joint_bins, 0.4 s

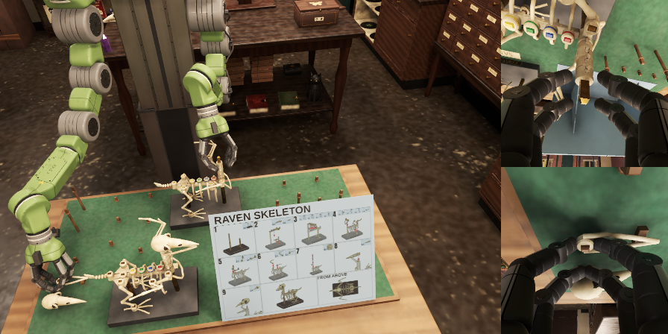R joints 14 13 35 43 162 83 51, 656 -320 39, 38 0 -93, 0 100 0, 14, tips 19 -14 146, 18 16 146, -18 5 145, -18 -5 145. L joints -10 -35 58 111 116 137 57, 440 185 230, 45 12 -88, -26 97 0, 26, tips 18 21 146, 18 -21 147, -18 -21 147, -18 20 147. Torso joints 843. Base. Camera 1260 201 979, -73 6 -69, 13 99 -4

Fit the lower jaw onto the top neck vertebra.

128 122 139 135 122 143 124 0 128 128 128 128 128 128 128 128 128 128 128 128 128 128 128 128 128 128 128 53 128 128 128 128 128 128 128 128 128 128 128 128 128 128 128 128
